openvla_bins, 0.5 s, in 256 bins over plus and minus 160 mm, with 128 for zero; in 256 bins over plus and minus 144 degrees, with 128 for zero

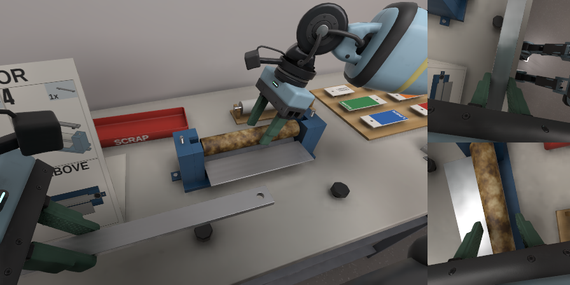R 101 -28 446, -33 74 59, -29 -68 68, 56. L -151 119 233, 33 60 73, 29 68 -68, 27. Base. Head -16 45. Camera 390, 0 -71 -70

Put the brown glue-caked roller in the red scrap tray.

128 135 135 128 128 128 130 128 128 128 128 128 128 0 128 128 128 128 128
